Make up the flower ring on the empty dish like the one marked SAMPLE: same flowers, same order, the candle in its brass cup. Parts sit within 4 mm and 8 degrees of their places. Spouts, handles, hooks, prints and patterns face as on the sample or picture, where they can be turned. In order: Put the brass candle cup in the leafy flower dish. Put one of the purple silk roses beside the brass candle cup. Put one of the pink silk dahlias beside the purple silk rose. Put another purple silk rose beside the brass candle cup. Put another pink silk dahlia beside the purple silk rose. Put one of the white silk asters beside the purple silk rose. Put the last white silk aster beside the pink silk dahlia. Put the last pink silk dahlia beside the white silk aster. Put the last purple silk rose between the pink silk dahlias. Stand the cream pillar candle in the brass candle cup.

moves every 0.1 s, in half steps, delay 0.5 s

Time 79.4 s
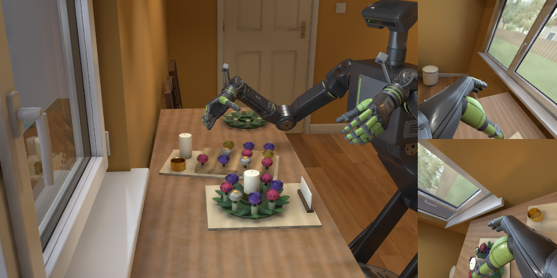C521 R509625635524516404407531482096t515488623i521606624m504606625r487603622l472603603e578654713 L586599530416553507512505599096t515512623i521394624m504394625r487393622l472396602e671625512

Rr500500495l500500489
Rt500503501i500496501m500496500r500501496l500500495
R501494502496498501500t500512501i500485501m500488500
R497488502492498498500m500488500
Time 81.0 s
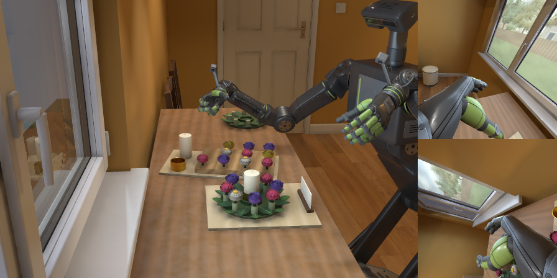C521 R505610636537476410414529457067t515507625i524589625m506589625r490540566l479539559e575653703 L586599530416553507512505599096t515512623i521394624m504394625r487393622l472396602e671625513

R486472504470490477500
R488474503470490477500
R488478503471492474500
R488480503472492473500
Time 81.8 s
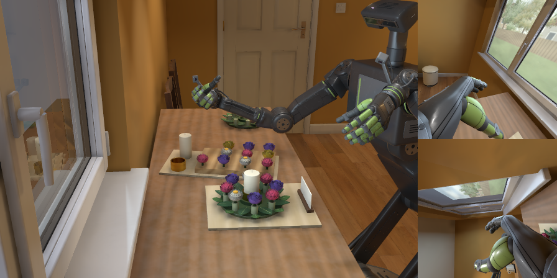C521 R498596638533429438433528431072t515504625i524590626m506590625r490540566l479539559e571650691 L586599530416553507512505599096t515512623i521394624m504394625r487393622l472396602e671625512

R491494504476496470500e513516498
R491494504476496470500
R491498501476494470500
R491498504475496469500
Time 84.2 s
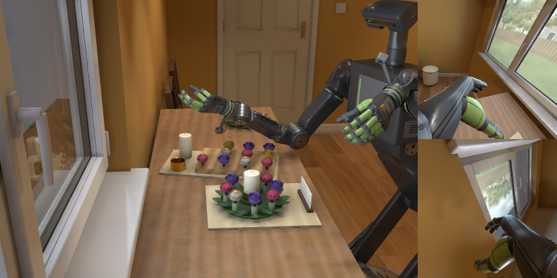C521 R479607643420446528467500406072t515504625i524590626m506590625r490540566l479539559e585664687 L586599530416553507512505599096t515512623i521394624m504394625r487393622l472396602e671625512

R491530504481502464500e484484501
R491532504482502466500e481482503
R491532504482502466500e479478509
R490534507483502463500
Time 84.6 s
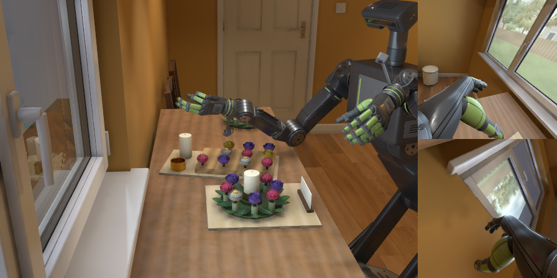C521 R476614644410473534466495406072t515504625i524590626m506590625r490540566l479539559e582662689 L586599530416553507512505599096t515512623i521394624m504394625r487393622l472396602e671625512

R490532507483502463500
R490536507484504465500
R491536504484504465500
R489536505484502465500
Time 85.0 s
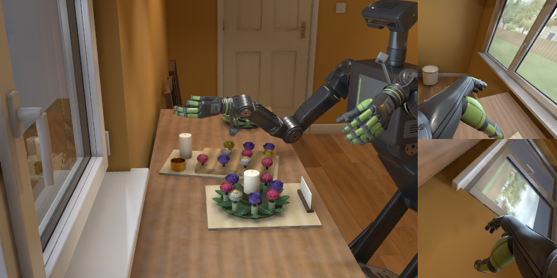C521 R474622644407501537463492408072t515504625i524590626m506590625r490540566l479539559e579658690 L586599530416553507512505599096t515512623i521394624m504394625r487393622l472396602e671625513

R490538507486502464500e478474500
R490540507486504464500e474470505
R490540507486504464500
R492540505486504464500
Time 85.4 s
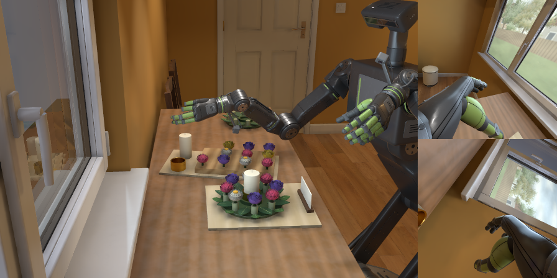C521 R472631645412530538458492410072t515504625i524590626m506590625r490540566l479539559e575654688 L586599530416553507512505599096t515512623i521394624m504394625r487393622l472396602e671625513

R493538504487504466500
R493536504489502469500
R496530505491502472500e485472495
R498526504492502477500e486474497
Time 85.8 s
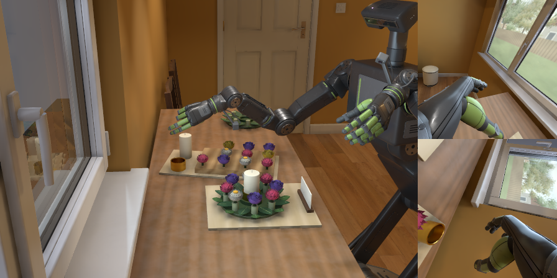C521 R469641646425556535454494411072t515504625i524590626m506590625r490540566l479539559e571649687 L586599530416553507512505599096t515512623i521394624m504394625r487393622l472396602e671625512

R498518504493502483500e491480497
R499514503495502489500
R499506503498500494500
R501502502
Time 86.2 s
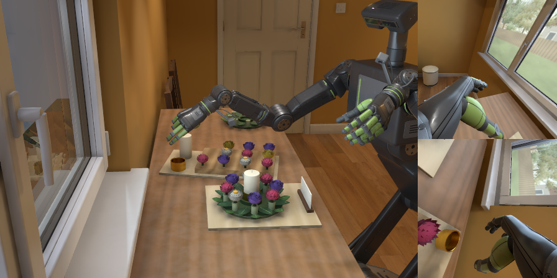C521 R468650646441575531451498413072t515504625i524590626m506590625r490540566l479539559e567643685 L586599530416553507512505599096t515512623i521394624m504394625r487393622l472396602e671625512

hold
hold
R502498503
hold
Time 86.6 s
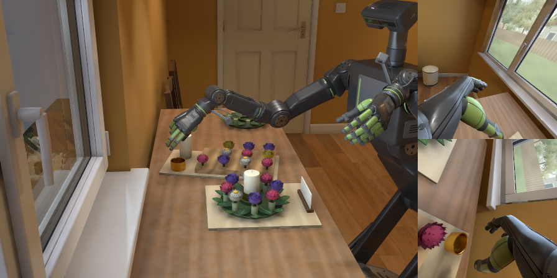C521 R468654646449581529450500413072t515504625i524590626m506590625r490540566l479539559e566640684 L586599530416553507512505599096t515512623i521394624m504394625r487393622l472396602e671625512

R502504506
R504522509
R504542514498502501500
R504558514
R504562509
R503558505
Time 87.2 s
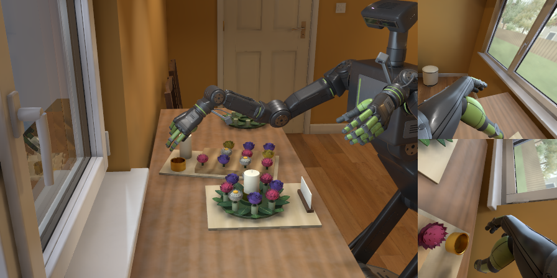C521 R468655646449581529451500413072t515504625i524590626m506590625r490540566l479539559e566640685 L586599530416553507512505599096t515512623i521394624m504394625r487393622l472396602e671625512

R501546502
R501534502
R501520502
R503508501
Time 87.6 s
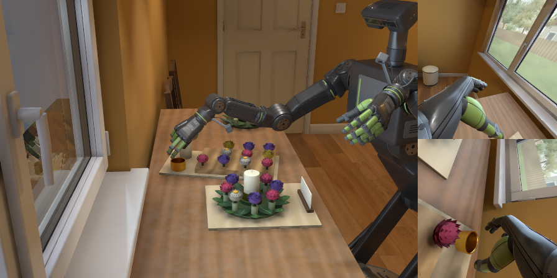C521 R469666648449581529450500414072t515504625i524590626m506590625r490540566l479539559e569646686 L586599530416553507512505599096t515512623i521394624m504394625r487393622l472396602e671625512

hold
R502498503
hold
hold
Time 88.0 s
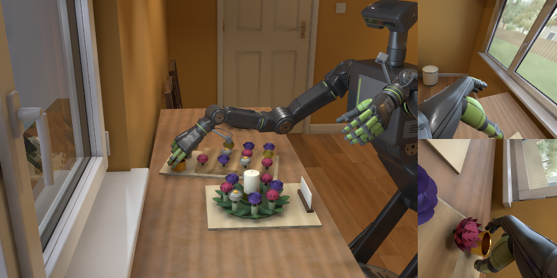C521 R469674648449581529450500414072t515504625i524590626m506590625r490540566l479539559e571648687 L586599530416553507512505599096t515512623i521394624m504394625r487393622l472396602e671625512

hold
R502496503
hold
R502496503
hold
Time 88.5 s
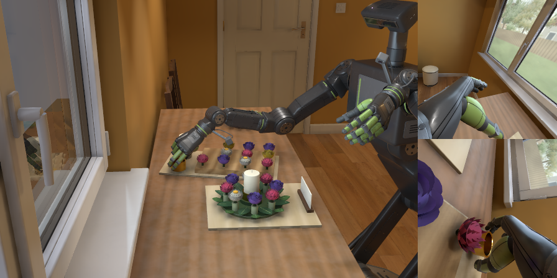C521 R469675648449581529450500413072t515504625i524590626m506590625r490540566l479539559e571649687 L586599530416553507512505599096t515512623i521394624m504394625r487393622l472396602e671625512

hold
Rt500503500i500497500m500496500
Rt500512500i500489500m500488500
Ri500489500
Rt500502500i500500499m500499500
Rt500504500i500501500m500500499r500500499l500500499
Rt501511499i499497500m500497499r500500497l501500497
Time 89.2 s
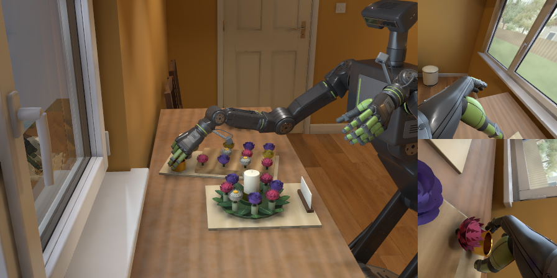C521 R469674648449581529450500413071t515504625i524590626m506590625r490540566l479539559e571649687 L586599530416553507512505599096t515512623i521394624m504394625r487393622l472396602e671625512

Rt501518498i499490500m500491499
Rm500491499r500500497
Rt500516497i500490499m500489498r500500497l501501498
Rt500517497l501500498
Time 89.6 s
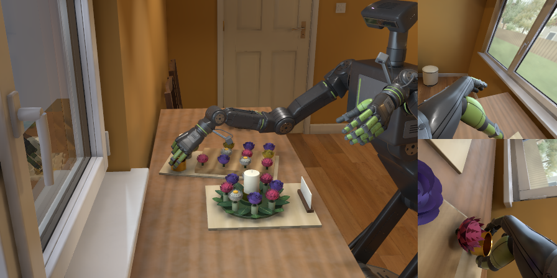C521 R469674648449581529450500413057t515511625i524584625m506583625r490540566l478539559e571649687 L586599530416553507512505599096t515512623i521394624m504394625r487393622l472396602e671625512

Rr500500497l500500498
Rr500500497l500500498
R501490502
R501480502i499492499m500491498r500501497l500501498
R501466502
R502458503
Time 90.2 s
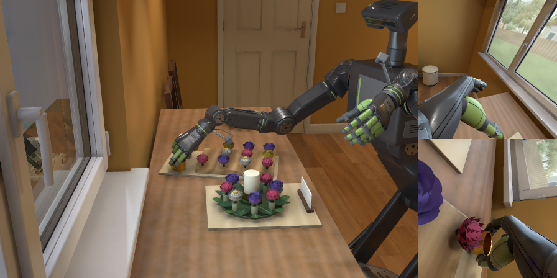C521 R469674648449581529450500413052t515514624i524581625m506580625r490540561l479540555e571649687 L586599530416553507512505599096t515512623i521394624m504394625r487393622l472396602e671625512

R502446503t501516498r500501499l500501499
R504434507499502498500
R509422518499504498500
R515414531500506500500r499501499l500501499
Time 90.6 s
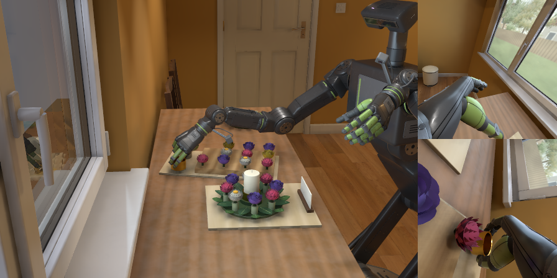C521 R469672648449581529450500413051t515514624i524581625m506581625r490540558l479540553e570648687 L586599530416553507512505599096t515512623i521394624m504394625r487393622l472396602e671625512

R528424553500508500500
R538438576500510500500m500492499r500502499
R547462593500510500500i499493500
R552484600500512500500t500515498r500501500
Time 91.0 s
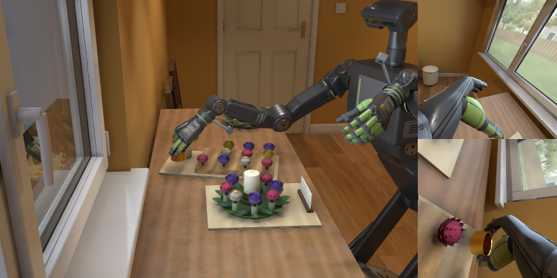C521 R469660649450581529449500414052t515514624i524581625m506580625r490541557l478541551e568644688 L586599530416553507512505599096t515512623i521394624m504394625r487393622l472396602e671625512

R553498602502512499500
R554500603501512497500e535530561
R554500603499512498500e538528558
R553500602500512500500
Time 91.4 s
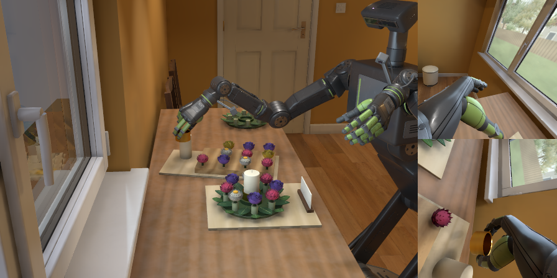C521 R476645661451581532444499417052t515514624i524581625m506580625r490543556l478542551e569646697 L586599530416553507512505599096t515512623i521394624m504394625r487393622l472396602e671625512

R554500603502514499500
R554498603502514499500
R554498603502512499500
R553498602500512500500
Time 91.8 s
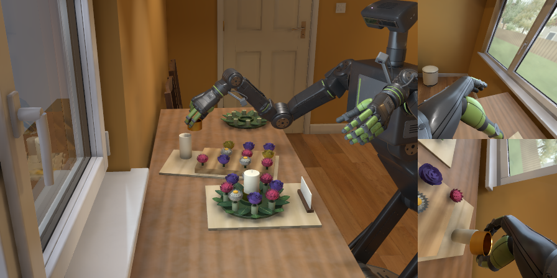C521 R487645683454581536437499422052t515514624i524581626m506581625r490543556l478542551e576652711 L586599531416553507512505599096t515512623i521394624m504394625r487393622l472396602e671625513

R554498601499512498500e548512547
R553498599501512497500e546510541
R552498600502512499500e547508539
R552498600502512499500
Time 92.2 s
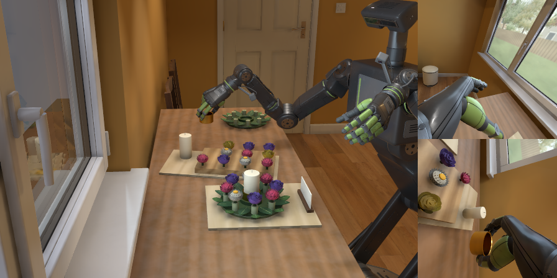C521 R498645705457581541430499428052t515514624i524581626m506581625r490543556l478542551e586656725 L586599531416553507512505599096t515512623i521394624m504394625r487393622l472396602e671625513

R553498599500514500500
R554496601500514500500
R553496599500512500500
R552498600502512499500
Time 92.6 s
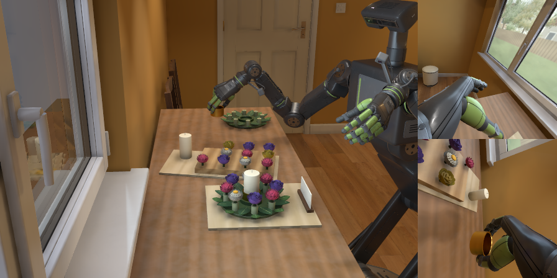C521 R509645727461581544424499435052t515514624i524581626m506581625r490543556l478542551e596658734 L586599531416553507512505599096t515512623i521394624m504394625r487393622l472396602e671625513

R552500600502512499500
R553504599502512499500e530504509
R552516597500512500500
R550528594500512500500
